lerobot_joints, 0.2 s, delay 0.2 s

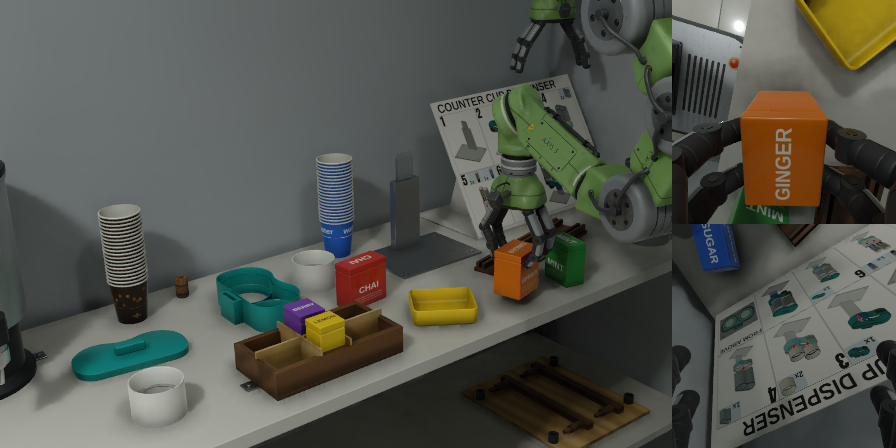R joints 7 47 53 14 63 -151 -6, 654 -266 323, 0 0 -100, 46 89 0, 126, tips 18 -74 147, 18 74 147, -18 74 147, -18 -74 147. L joints -10 -47 65 93 56 -142 -99, 337 148 90, 0 -1 -100, 97 25 -1, 46, tips 19 31 146, 18 -32 146, -18 -32 146, -18 31 146. Torso joints 700. Base. Camera -715 1246 718, 77 -53 -35, -58 -82 -4
{"right_j1.pos": 6.8, "right_j2.pos": 46.6, "right_j3.pos": 53.2, "right_j4.pos": 14.3, "right_j5.pos": 62.7, "right_j6.pos": -151.1, "right_j7.pos": -6.5, "right_grip.pos": 100, "right_thumb_x.pos": 18.4, "right_thumb_y.pos": -73.8, "right_thumb_z.pos": 146.7, "right_index_x.pos": 18.4, "right_index_y.pos": 73.7, "right_index_z.pos": 146.7, "right_middle_x.pos": -18.4, "right_middle_y.pos": 73.7, "right_middle_z.pos": 146.7, "right_ring_x.pos": -18.4, "right_ring_y.pos": -73.7, "right_ring_z.pos": 146.7, "left_j1.pos": -10.5, "left_j2.pos": -47.4, "left_j3.pos": 64.7, "left_j4.pos": 92.6, "left_j5.pos": 56.0, "left_j6.pos": -142.0, "left_j7.pos": -99.2, "left_grip.pos": 37, "left_thumb_x.pos": 18.5, "left_thumb_y.pos": 30.7, "left_thumb_z.pos": 146.0, "left_index_x.pos": 18.4, "left_index_y.pos": -31.8, "left_index_z.pos": 146.5, "left_middle_x.pos": -18.4, "left_middle_y.pos": -31.5, "left_middle_z.pos": 146.0, "left_ring_x.pos": -18.4, "left_ring_y.pos": 31.1, "left_ring_z.pos": 146.2, "t1.pos": 699.6, "forward.pos": 0.0, "left.pos": 0.0, "turn_left.pos": 0.0}

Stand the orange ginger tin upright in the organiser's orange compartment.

{"right_j1.pos": 6.8, "right_j2.pos": 46.8, "right_j3.pos": 52.9, "right_j4.pos": 14.3, "right_j5.pos": 62.7, "right_j6.pos": -151.0, "right_j7.pos": -6.6, "right_grip.pos": 100, "right_thumb_x.pos": 18.4, "right_thumb_y.pos": -73.8, "right_thumb_z.pos": 146.7, "right_index_x.pos": 18.4, "right_index_y.pos": 73.6, "right_index_z.pos": 146.7, "right_middle_x.pos": -18.4, "right_middle_y.pos": 73.6, "right_middle_z.pos": 146.7, "right_ring_x.pos": -18.4, "right_ring_y.pos": -73.6, "right_ring_z.pos": 146.7, "left_j1.pos": -6.8, "left_j2.pos": -50.5, "left_j3.pos": 87.2, "left_j4.pos": 79.0, "left_j5.pos": 67.1, "left_j6.pos": -155.5, "left_j7.pos": -86.0, "left_grip.pos": 25, "left_thumb_x.pos": 18.5, "left_thumb_y.pos": 5.4, "left_thumb_z.pos": 137.3, "left_index_x.pos": 18.4, "left_index_y.pos": 4.7, "left_index_z.pos": 132.8, "left_middle_x.pos": -18.4, "left_middle_y.pos": 3.9, "left_middle_z.pos": 132.4, "left_ring_x.pos": -18.4, "left_ring_y.pos": -4.7, "left_ring_z.pos": 132.7, "t1.pos": 699.5, "forward.pos": 0.1, "left.pos": 0.0, "turn_left.pos": 0.0}
